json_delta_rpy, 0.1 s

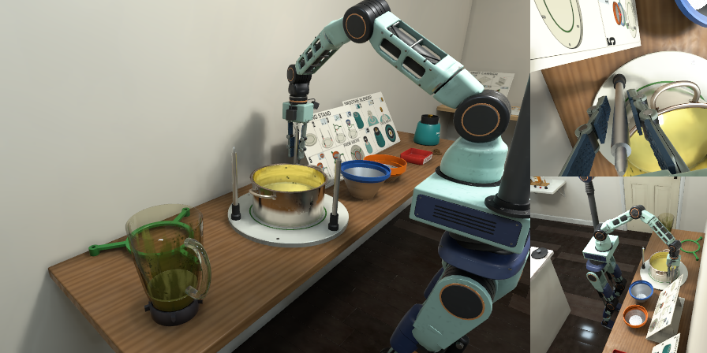R 619 -83 150, 0 1 -100, -100 -6 0, 30. Base. Camera -152 932 564, 63 -68 -37, -74 -67 0

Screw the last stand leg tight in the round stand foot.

{"arm": {"position": {"x": -0.1, "y": 0.6, "z": 0.1}, "rotation": {"roll": -0.2, "pitch": 0.0, "yaw": 2.3}, "grip": 0.00}}
